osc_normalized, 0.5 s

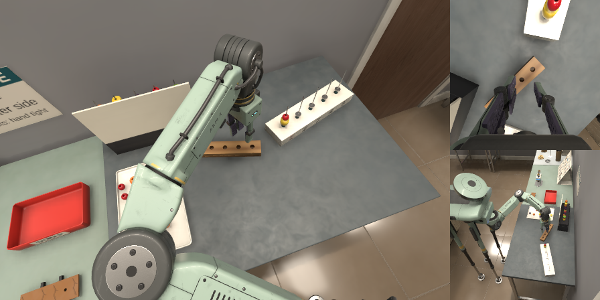R 700 13 965, 0 0 -100, -92 -40 0, 34. Base. Camera 382 125 1486, 48 -8 -88, -34 -94 -10

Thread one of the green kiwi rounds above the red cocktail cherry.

[-0.069, 0.700, -0.050, 0.001, -0.001, 0.290, 0.43, 0.000, 0.000, 0.000]
